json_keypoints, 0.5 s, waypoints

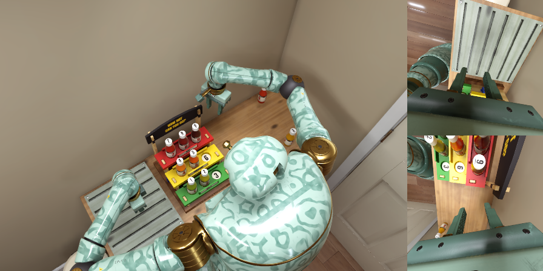R 485 -152 1076, -2 6 -100, 94 34 0, 43. L 343 300 985, -1 -1 -100, 100 0 -1, 39. Base. Camera -114 298 2168, 41 -27 -87, -56 -83 -1
{"right": {"points": [488.1, -159.6, 1195.6, 455.7, -162.9, 1076.0, 514.6, -141.3, 1075.8]}, "left": {"points": [343.6, 300.8, 1104.7, 371.9, 299.9, 984.5, 313.3, 300.1, 984.9]}, "base": [0.0, 0.0, 0.000]}

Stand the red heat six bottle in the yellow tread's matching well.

{"right": {"points": [498.6, -307.2, 1136.1, 469.9, -283.6, 1017.4, 534.0, -298.4, 1017.2]}, "left": {"points": [343.5, 300.3, 1104.8, 371.7, 299.5, 984.5, 313.2, 299.7, 985.0]}, "base": [-0.2, -0.1, 0.000]}
